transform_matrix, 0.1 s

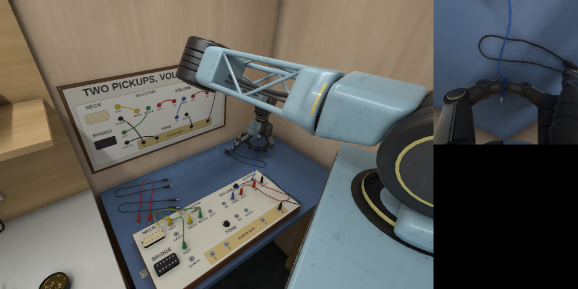R 507 -539 30, 1 1 -100, 96 29 1, 3, tips 0 -16 157, 30 115 165, 0 10 160, -30 115 164. Base. Camera 182 341 724, 44 -68 -59, -84 -55 2
matrix: -0.294 0.956 0.007 0.507 0.956 0.294 0.006 -0.539 0.003 0.008 -1.000 0.030; gripper: 0.003; thumb: 0.000 -0.016 0.157; index: 0.030 0.115 0.165; middle: 0.000 0.010 0.160; ring: -0.030 0.115 0.164
base: 0.000 0.000 0.000

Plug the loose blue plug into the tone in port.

matrix: -0.293 0.956 0.005 0.507 0.956 0.293 0.006 -0.539 0.005 0.006 -1.000 0.030; gripper: 0.000; thumb: 0.000 -0.011 0.155; index: 0.030 0.111 0.168; middle: 0.000 0.003 0.156; ring: -0.030 0.108 0.169
